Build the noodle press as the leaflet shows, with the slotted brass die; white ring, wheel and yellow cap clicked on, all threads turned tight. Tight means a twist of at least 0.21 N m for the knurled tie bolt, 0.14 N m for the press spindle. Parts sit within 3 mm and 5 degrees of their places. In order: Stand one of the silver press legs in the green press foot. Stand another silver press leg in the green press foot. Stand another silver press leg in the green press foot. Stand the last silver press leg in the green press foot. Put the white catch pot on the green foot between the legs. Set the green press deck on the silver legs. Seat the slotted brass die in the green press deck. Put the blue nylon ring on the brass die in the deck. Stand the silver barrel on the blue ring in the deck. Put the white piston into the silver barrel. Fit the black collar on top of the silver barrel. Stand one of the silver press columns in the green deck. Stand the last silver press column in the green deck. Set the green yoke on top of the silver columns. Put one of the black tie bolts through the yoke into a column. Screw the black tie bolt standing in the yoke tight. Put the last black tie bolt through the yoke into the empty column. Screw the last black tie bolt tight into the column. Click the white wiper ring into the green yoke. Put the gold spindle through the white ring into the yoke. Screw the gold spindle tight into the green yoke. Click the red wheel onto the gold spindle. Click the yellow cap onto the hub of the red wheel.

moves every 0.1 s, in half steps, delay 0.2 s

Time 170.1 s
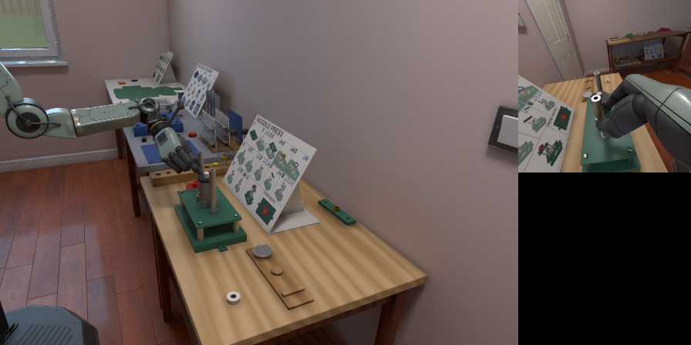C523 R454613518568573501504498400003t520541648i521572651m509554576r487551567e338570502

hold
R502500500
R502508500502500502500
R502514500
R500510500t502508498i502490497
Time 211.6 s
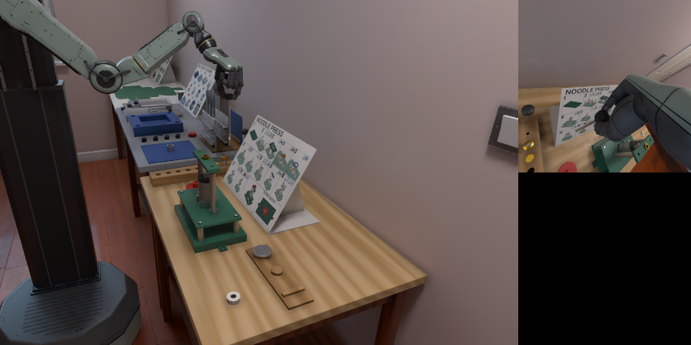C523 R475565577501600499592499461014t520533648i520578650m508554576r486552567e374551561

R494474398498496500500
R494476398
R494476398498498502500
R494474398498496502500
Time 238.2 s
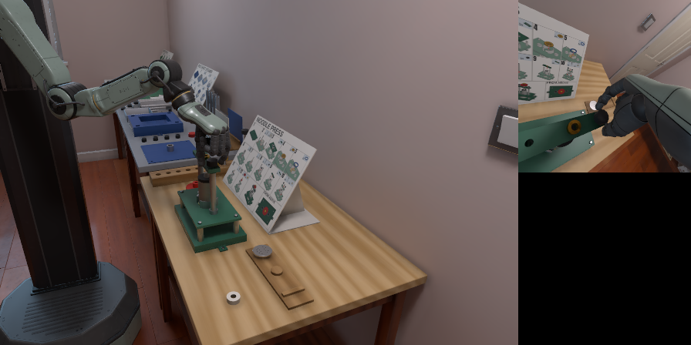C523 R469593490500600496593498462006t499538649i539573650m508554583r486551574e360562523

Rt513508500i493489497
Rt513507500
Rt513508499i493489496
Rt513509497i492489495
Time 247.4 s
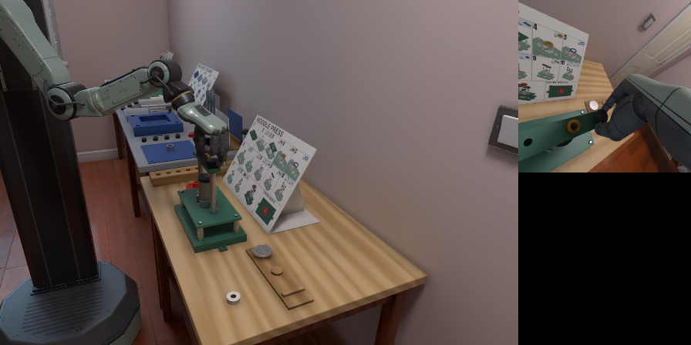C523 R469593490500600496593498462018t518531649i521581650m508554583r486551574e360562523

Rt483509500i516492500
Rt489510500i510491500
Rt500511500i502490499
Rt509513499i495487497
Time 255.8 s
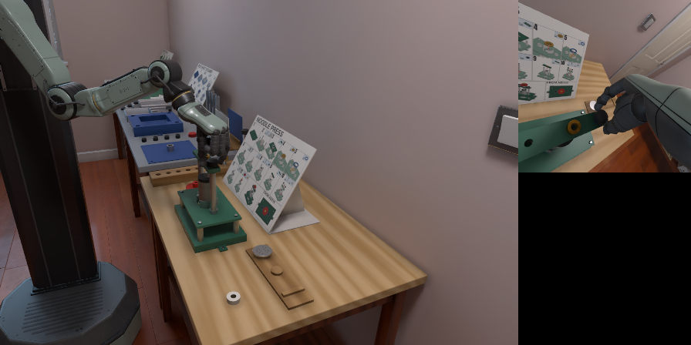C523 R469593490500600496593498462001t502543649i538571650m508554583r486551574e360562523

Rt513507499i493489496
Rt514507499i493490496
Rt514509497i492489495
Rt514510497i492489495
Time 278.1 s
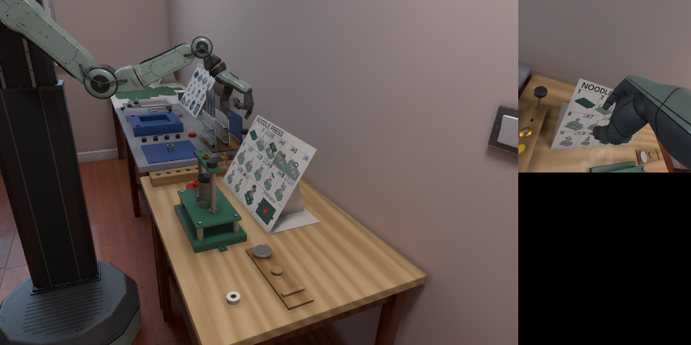C523 R484584584500600500600501503026t520525649i520588650m508553590r487548580e375551557

R514510601502488498500
R513522599500488500500
R514536591500488500500
R512554575502488498500
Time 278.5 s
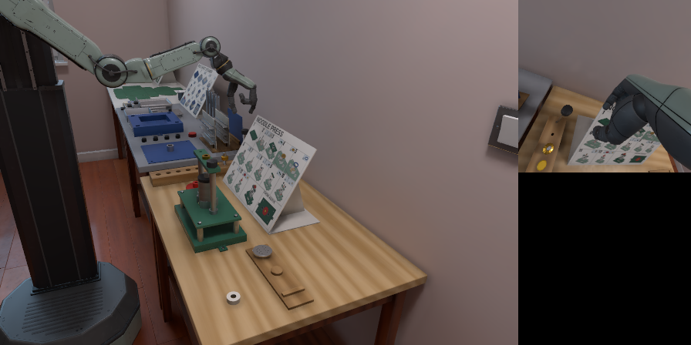C523 R487586607499600499599501513027t520525649i520588650m508553590r487548580e379543567

R507564554502488498500
R504564528502492498500
R501554508502494498500
R500534500
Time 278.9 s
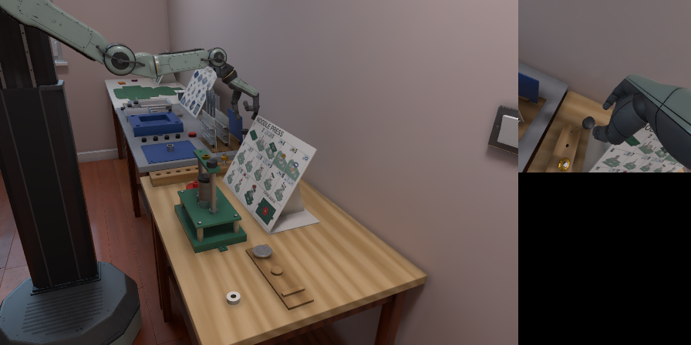C523 R489599619499600499598501521027t520525649i520588650m508553590r487548580e383536573

R502514498
hold
hold
R500500498
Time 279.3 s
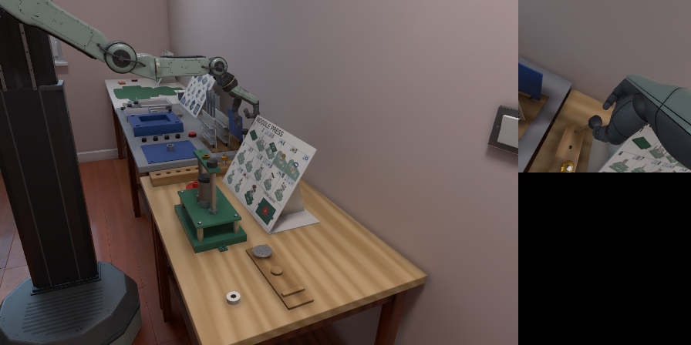C523 R489604620500600500597500522027t520525649i520588650m508553590r487548580e383536573

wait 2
R498514498
R496528497
R497532496502502500500
R500530498
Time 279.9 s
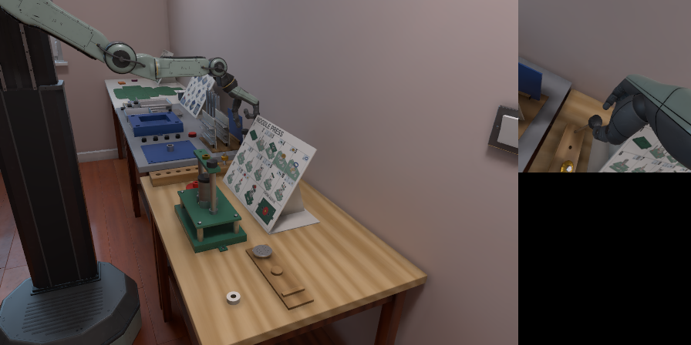C523 R489606619500600500598500522027t520525649i520588650m508553590r487548580e383536573

R500518500
hold
hold
hold
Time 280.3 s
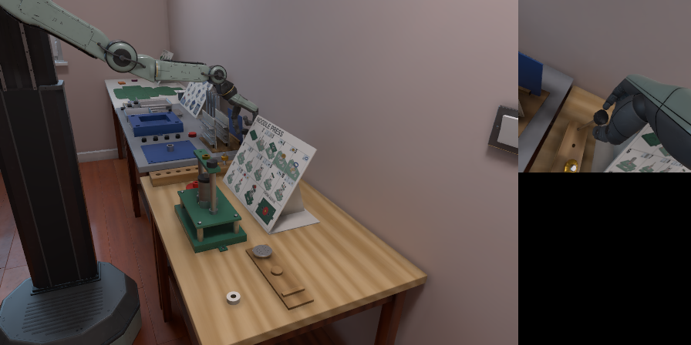C523 R489611619500600501598500521027t520525649i520588650m508553590r487548580e384535573

Rt500502500
Rt500505500i500496500
Rt500505500
Rt500505500
Rt500504500i500496500
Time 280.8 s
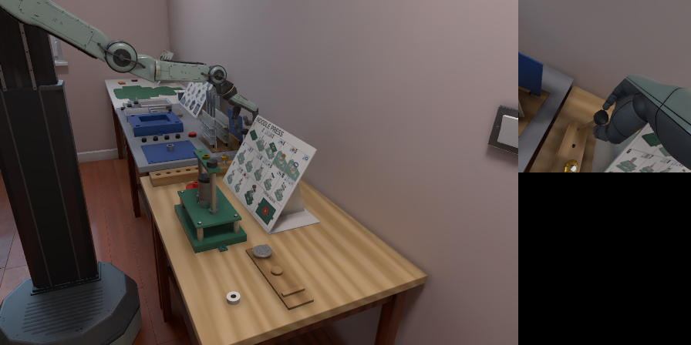C523 R489611619500600500598500521021t520529649i520585650m508552590r487548580e384535573

Rt500504500
Rt499504500i500496500
Rt499504500i500496500
Rt500501500i500499500
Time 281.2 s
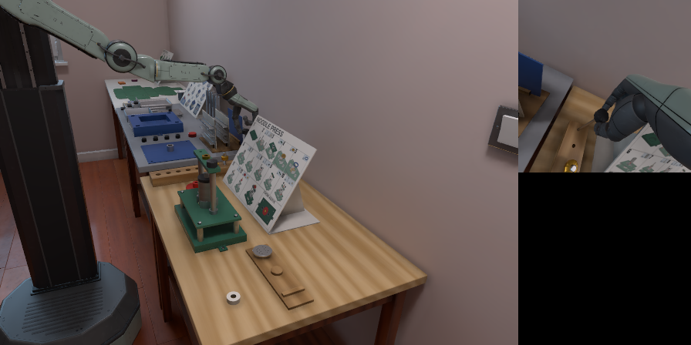C523 R489611619500600500598500521015t520533649i520582650m508552590r487548580e384535573

Rt501504499i501496499m500500499r500500499
Rt501509498i501491498m500500496r500500497
Rt501513496i501487497r500500496
R500496500m500500496r500500496
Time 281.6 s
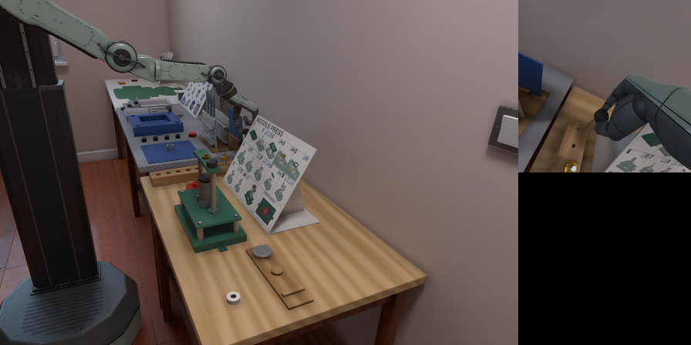C523 R489611619500600500598500521013t520535649i521581650m508553588r487548578e384535573

R500478500t501514496i502487497m500500496r500500497
R500454500m500500496r500500497
R498426498500502500500t501513497m500500496r500501497
R495406493498506500500m500500496r500501497
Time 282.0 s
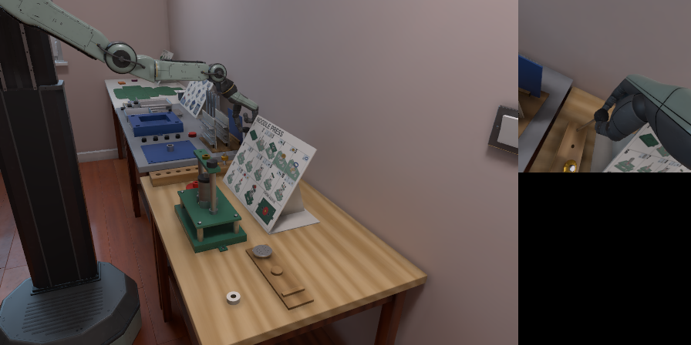C523 R489606619500600501598500521012t520535648i520580650m508553583r487548574e383537573

R494396483498508500500m500500496r500501497
R492396471500508500500
R486406453498508502500m500501497r500501497
R481416436498508502500
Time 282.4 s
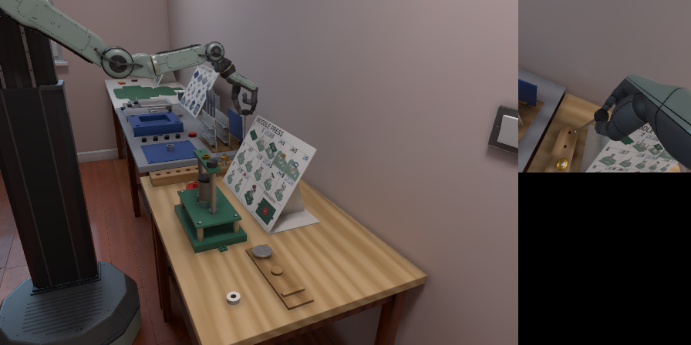C523 R488585615501600500599499516012t519535648i520580650m508553578r486550570e380541571

R475436419498508502500
R471456405498508502500r500501499
R468474397498508502500
R468486395498508502500
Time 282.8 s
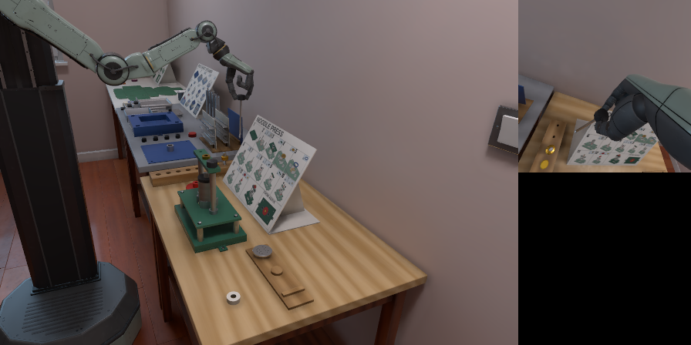C523 R482570599501600500599499510012t519535648i520580650m508554576r486551568e377547564

R468488395498508502500
R470484393498508502500
R470480393498508502500
R468478395498510502500
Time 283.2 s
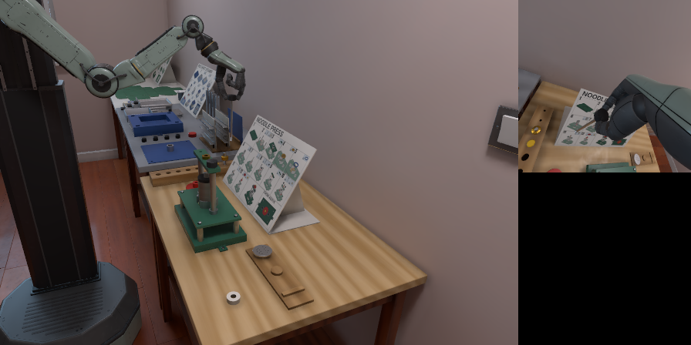C523 R475566576501600499600499504012t519535648i520580650m508554576r486551567e372554554

R468474397498510502500
R470468397498508502500
R470464399498508502500
R470464399498508500500
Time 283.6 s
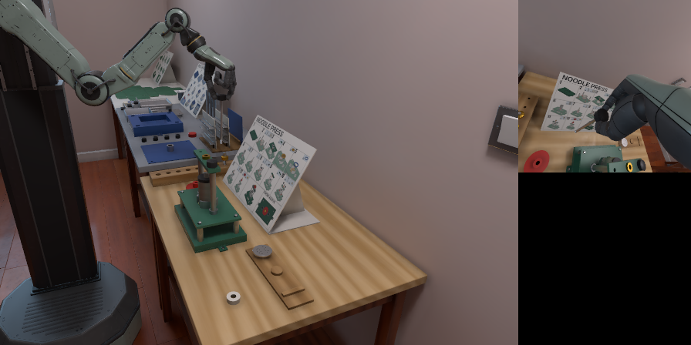C523 R468560553501600499600499497012t519535648i520580650m508554576r486551567e370557544

R470464399498508500500
R470464399498508502500
R471466407498508502500
R475476419498508502500
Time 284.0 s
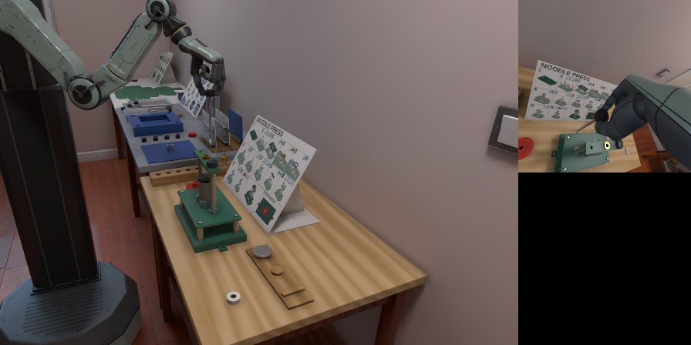C523 R461553531501600498600499491012t519535648i520580650m508554576r486551567e370557534

R484496442
R492514469t503513497
R496518488498502500500
R499510496
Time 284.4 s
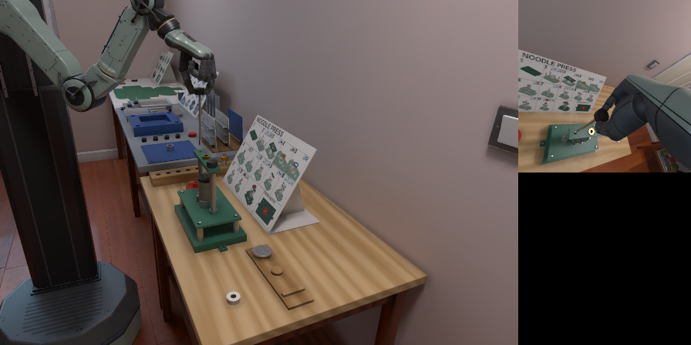C523 R457551518501600498599499488012t520535648i520580650m508554576r486551567e369557528

R500502500
hold
R500500500
hold
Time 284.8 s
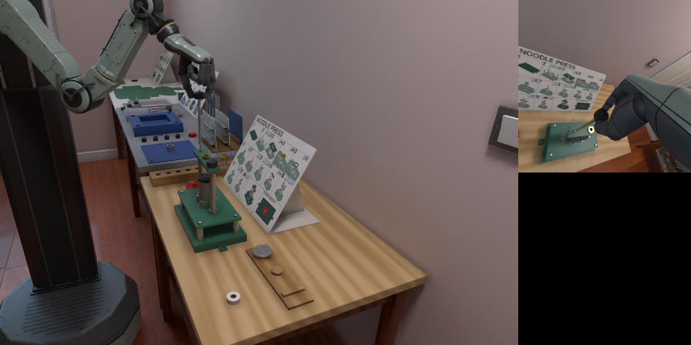C523 R457553518501600497599499487012t521535649i520580650m508554576r486551567e368558528

hold
R500500500
R500504500
R500508498t500513497
R498510498
R498512500
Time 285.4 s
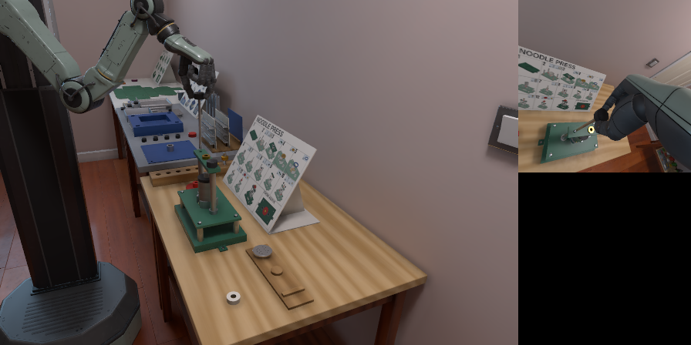C523 R457553518501600497599499487012t521535649i520580650m508554576r486551567e367559529

R500512500
R500512500
R500516500500496500500
R502500500500500500500
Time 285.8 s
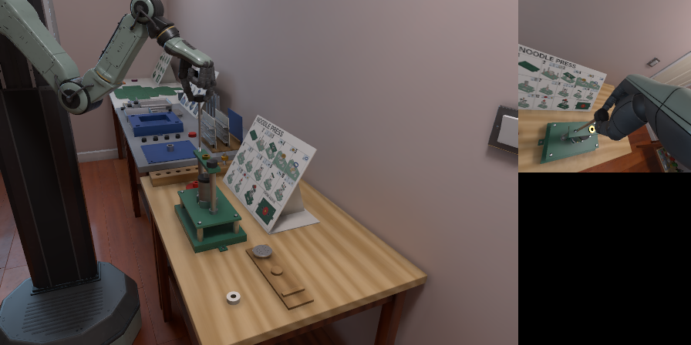C523 R457555518501600497599499487012t520536649i520580650m508554576r486551567e366559529

hold
R500498500
hold
hold
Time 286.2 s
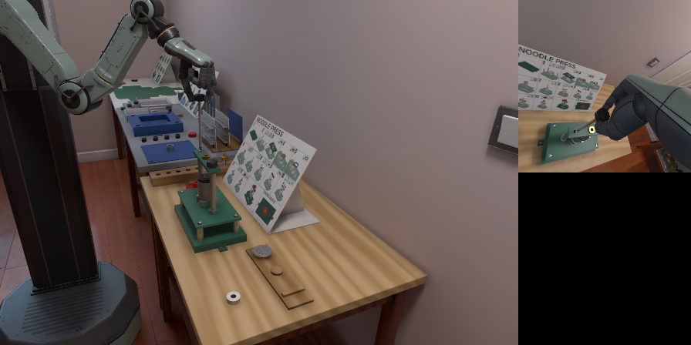C523 R457555518501600497599499487012t520535649i520580650m508554576r486551567e366560529

hold
R500494500
R500492500
R498494500502500500500
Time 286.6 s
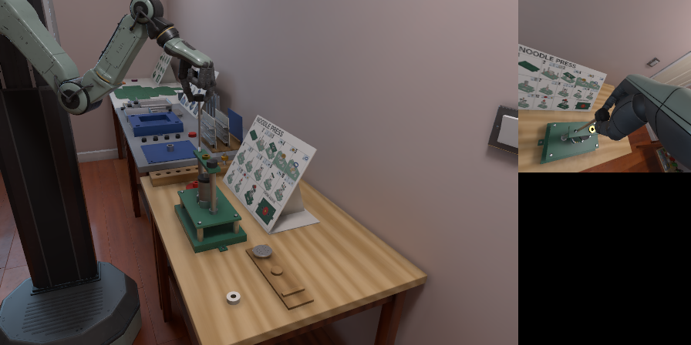C523 R457555518501600497599498487012t520535649i520580650m508554576r486551567e366560529

R498498500504500499500
R498498500
hold
hold
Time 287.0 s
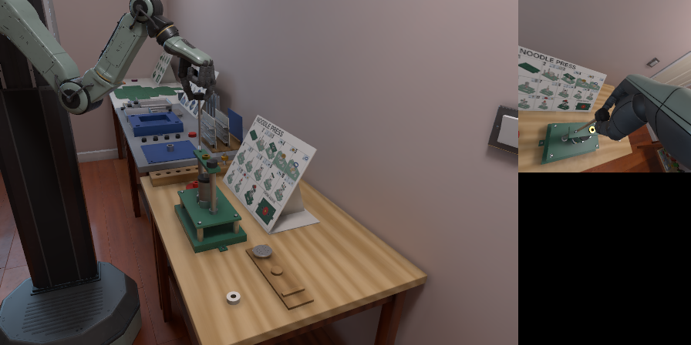C523 R457554518501600498599498487012t520535649i520580650m508554576r486551567e366559528

hold
hold
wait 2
R500502500500500498500
R500506498502500498500
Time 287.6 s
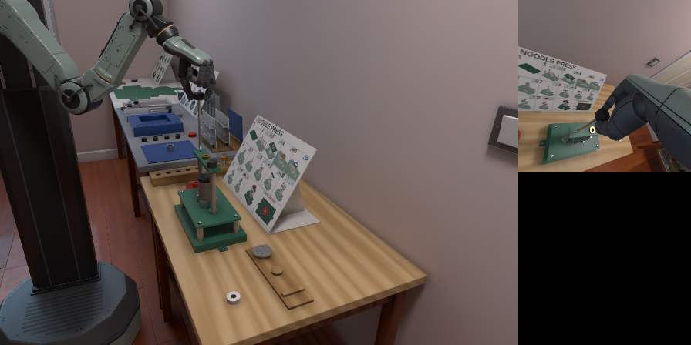C523 R456554518501600498599498487012t520535649i520580650m508554576r486551567e367559528

R498508498502500498500
R498508498
R500510500t503513496
R500510500
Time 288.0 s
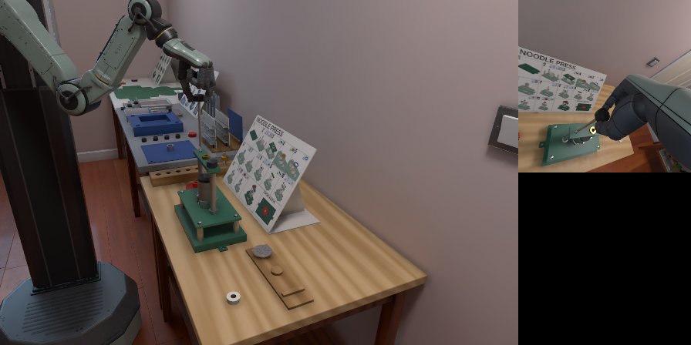C523 R456556518503600499599497487012t520535649i520580650m508554576r486551567e365560528

R500510502
R498510500500510500500
R498512500500524500500
R498510502500532500500
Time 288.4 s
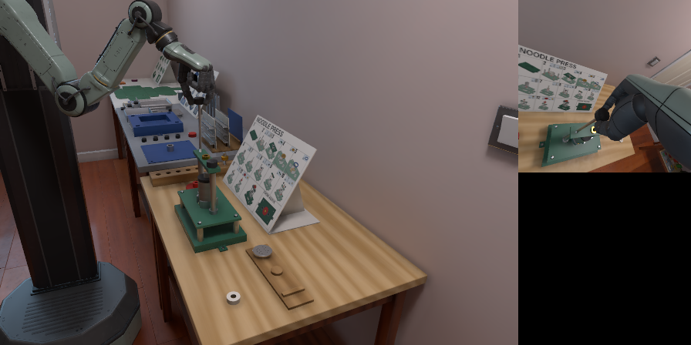C523 R456558518503600499599497484012t521535648i520580650m508554576r486551567e363561529

R500510502500534500500t500513497
R500508500498524500500
hold
hold
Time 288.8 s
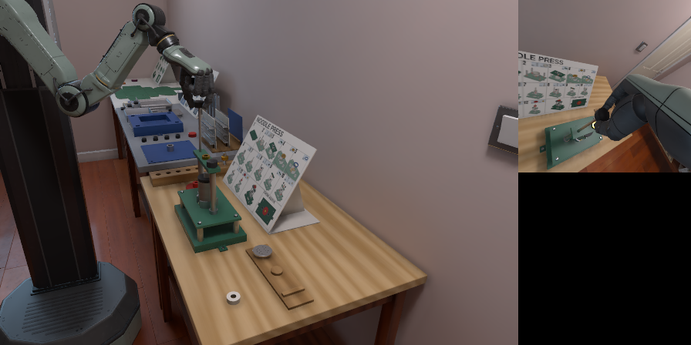C523 R456560518502600499593497463012t520535649i520580650m508554576r486551567e362562532

hold
R498514500
R498534500
R498550500
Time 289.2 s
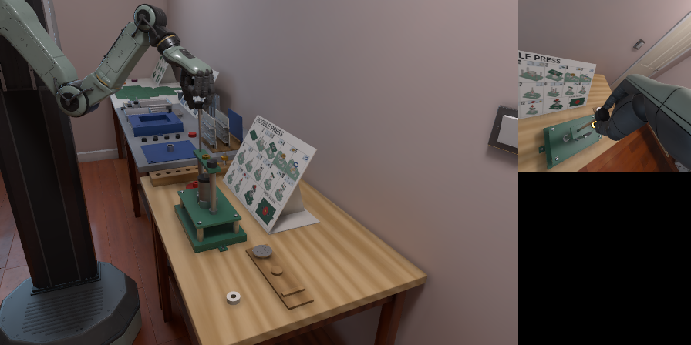C523 R456562518502600498593497462012t520535649i520580650m508554576r486551567e362563533

R500558500
R500568500
R498572500
R498574500
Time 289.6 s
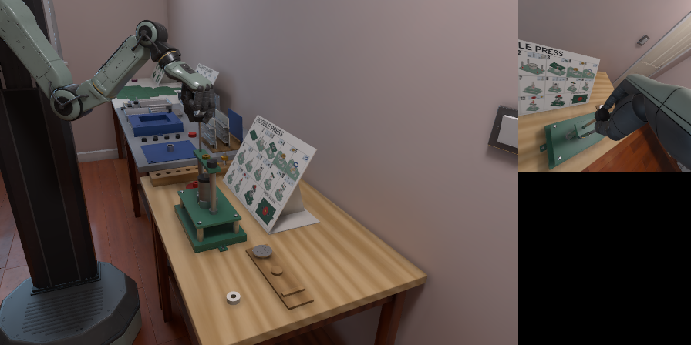C523 R456575518502600498593497462012t520535649i520580650m508554576r486551567e355567533

R500572500
R500558500
R498542500
R498526500
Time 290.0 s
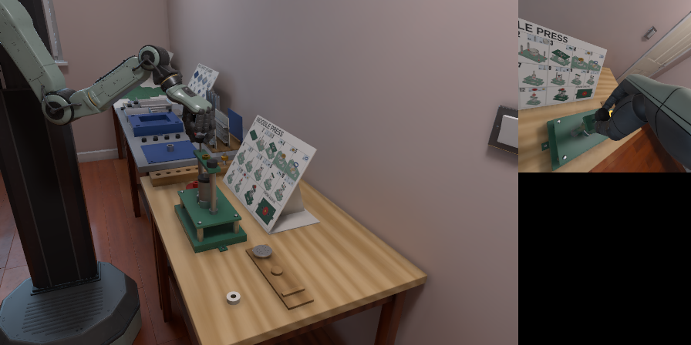C523 R456590518502600498593498462012t520535649i520580650m508554576r486551567e348570534

R500516500
R500506500
R500506500
hold
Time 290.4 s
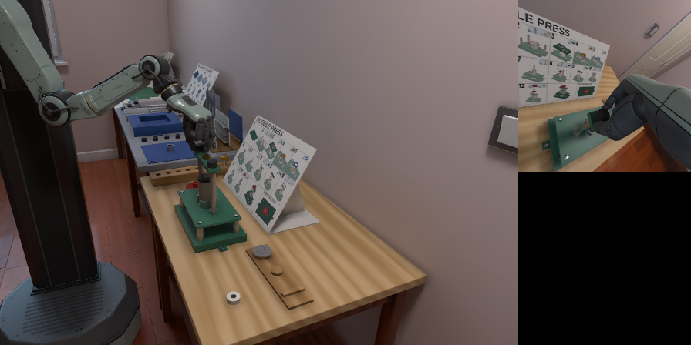C523 R456593518502600498593497462012t519535649i520580650m508554576r486551567e346571534

hold
R500504500500512500500
R500504500500526500500
R500504502500540500500
R500504502498546500500
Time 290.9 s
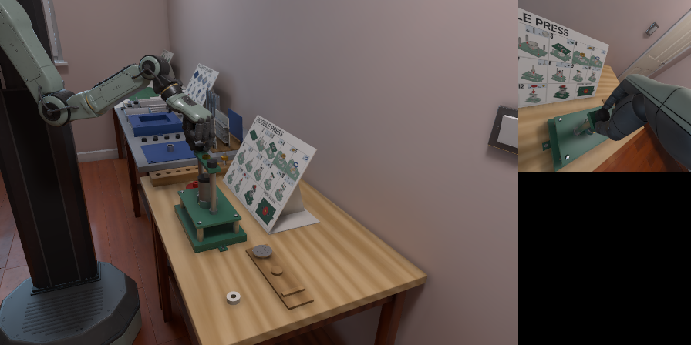C523 R456593518502600498591497459012t519535649i520580650m508554576r486551567e346571535

R500504502498534500500
R500504500500518500500
R500504500500508500500
Rt504513497
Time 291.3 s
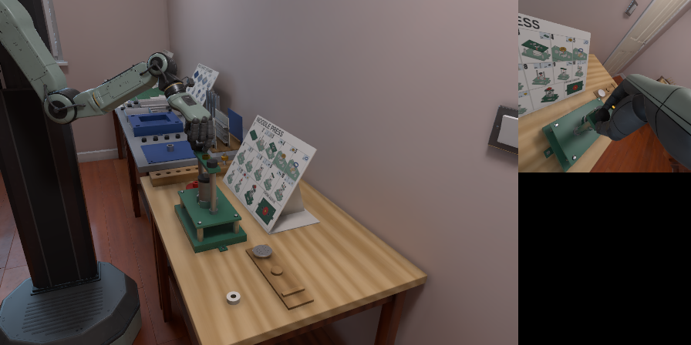C523 R456594518502600498575497434012t518535649i520580650m508554576r486551567e349570538

hold
hold
R502504500t502507499i501494499
R504502497500500502500t499500500i500499500
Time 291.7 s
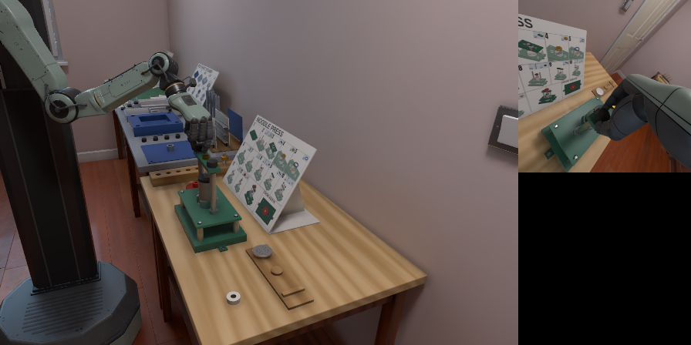C523 R456594518502600498574497433012t519535649i520580650m508554576r486551567e350569538

R506502497503500504500i500501500
R508500497t500500499
R504500497502500502500t500501499i500502500
Rt501501499i500503500
